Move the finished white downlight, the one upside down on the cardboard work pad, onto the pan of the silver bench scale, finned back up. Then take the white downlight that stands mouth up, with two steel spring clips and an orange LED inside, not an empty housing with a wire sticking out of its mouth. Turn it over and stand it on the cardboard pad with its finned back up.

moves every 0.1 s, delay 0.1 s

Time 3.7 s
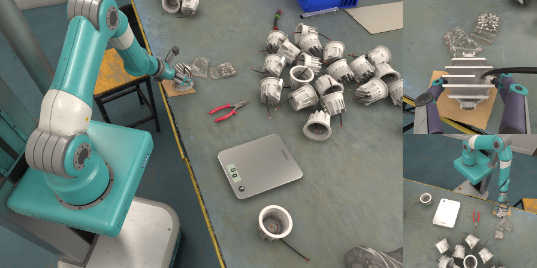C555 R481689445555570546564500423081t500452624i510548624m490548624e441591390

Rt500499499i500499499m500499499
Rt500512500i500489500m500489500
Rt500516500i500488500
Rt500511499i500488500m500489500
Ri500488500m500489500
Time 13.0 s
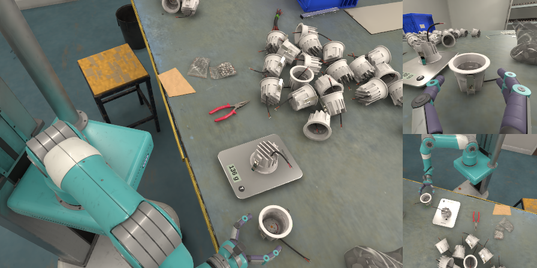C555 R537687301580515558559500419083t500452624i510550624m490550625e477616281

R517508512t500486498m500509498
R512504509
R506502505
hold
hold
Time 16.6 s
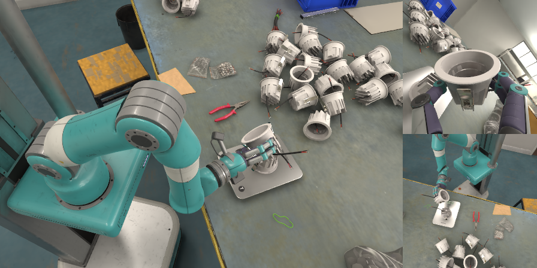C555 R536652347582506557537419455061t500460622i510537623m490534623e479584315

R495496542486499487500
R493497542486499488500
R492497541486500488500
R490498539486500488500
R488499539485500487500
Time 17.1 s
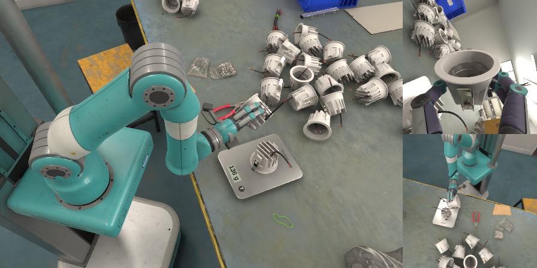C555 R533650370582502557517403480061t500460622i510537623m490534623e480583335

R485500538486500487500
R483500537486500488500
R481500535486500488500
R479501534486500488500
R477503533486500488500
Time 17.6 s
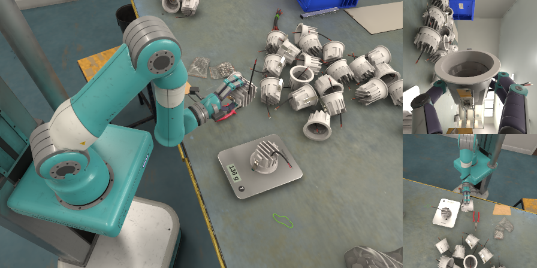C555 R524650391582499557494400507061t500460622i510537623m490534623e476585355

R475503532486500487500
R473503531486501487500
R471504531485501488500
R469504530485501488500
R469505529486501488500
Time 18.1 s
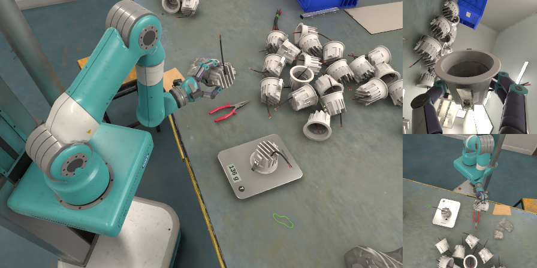C555 R509652408582495556472410534061t500460622i510537623m490534623e465589375

R469505529486501488500
R469505530486502488500
R469505529486502488500
R469505529486502488500
R470505528485501488500
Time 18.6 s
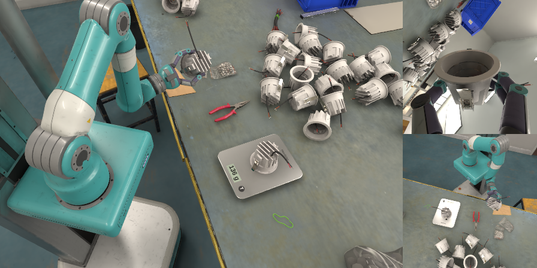C555 R493655425583492555455431557061t500460622i510537623m490534623e447594390

R471507528485501488500
R473509526486502488500
R475511524486502488500
R477514522485502488500
R480517519485502488500
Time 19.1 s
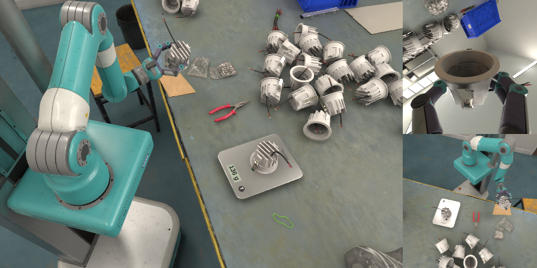C555 R478660439583488555445461574061t500460622i510537623m490534623e431601397

R485524514486502488500
R491531509486503489500
R497536504488503490500
R500537501490501492500
R502534499493501495500
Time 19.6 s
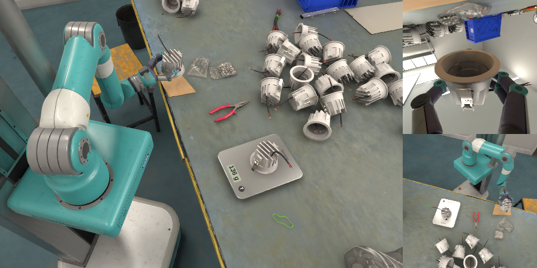C555 R472676445583485554445493583061t500460622i510537623m490534623e425617403

R502529499496501497500
R501522500
R500515500499499500500
R500507500
hold
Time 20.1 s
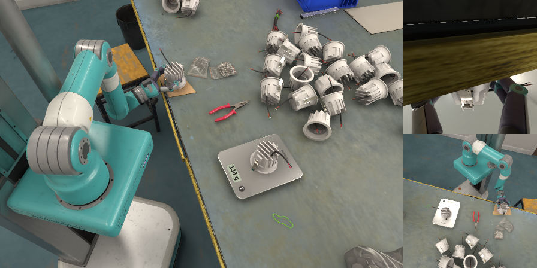C555 R473689445582485554445500583061t500460622i510537623m490534623e426632404

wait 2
R500500500
R500502500
R500503500
R500503499
R500503499
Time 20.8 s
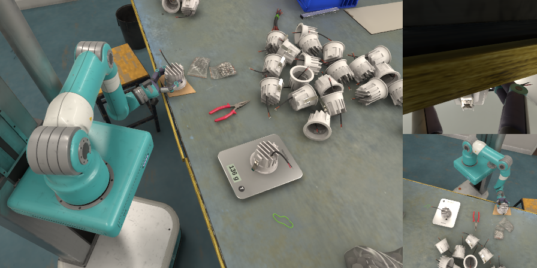C555 R473690445582485555445500583061t500460622i510537623m490534623e426633404

R500503500
R500503500
R500504500
R500505500
R500500500
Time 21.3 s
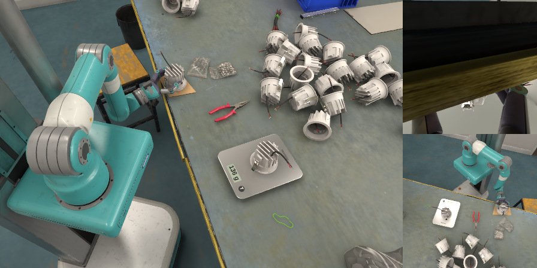C555 R473691445582484555445500583061t500460622i510537623m490534623e426635404

hold
R500500500
hold
hold
hold
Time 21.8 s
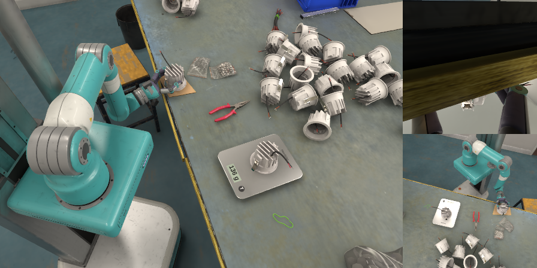C555 R473691445582485555445500583061t500460622i510537623m490534623e426634404

hold
Rt500522497i500481497m500483497
Rt500504500i500497500m500497500
Rt500499500i500501500m500501500
Rt500498500i500502500m500502500
Rt500497500i500503500m500503500
Rt500495500i500506500m500508500
Rt500487500i500514500m500517500
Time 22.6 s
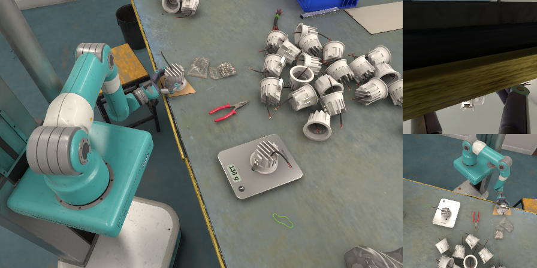C555 R473691445582485555445500583068t500456622i510540623m490537623e426634404

R500500499t500481500i500520500m500523500
R495499496500499500500i500518500m500519500
R490497492499497501500t500492500
R484490488499496501500
R481483486499496501500t500499500
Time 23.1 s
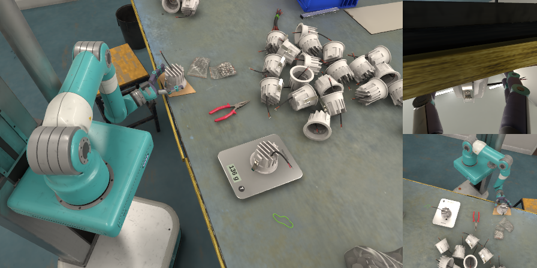C555 R470690442581486557442500582106t500437622i510563623m490562623e425633404

R484473489500496500500
R489467493
R494468496501498499500
R497472499
R499478500
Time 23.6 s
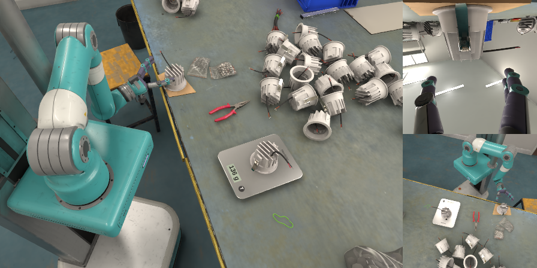C555 R463675438577486562437500578106t500436622i510563623m490563623e419618403

R499483500501500499500
R499490500
hold
hold
hold
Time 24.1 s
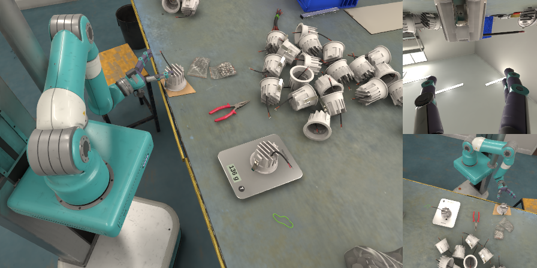C555 R463669438577485562437500578106t500436622i510563623m490563623e419611401

hold
hold
hold
hold
hold
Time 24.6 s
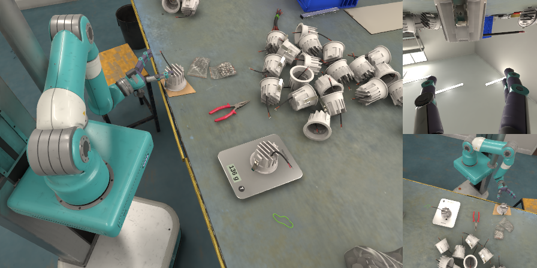C555 R463669438577485562437500578106t500436622i510563623m490563623e419611401

hold
hold
hold
hold
hold
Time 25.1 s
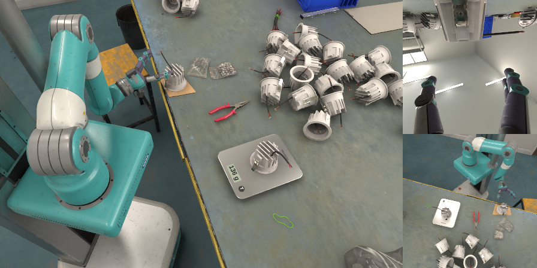C555 R463669438577485562437500578106t500436622i510563623m490563623e419611401

done
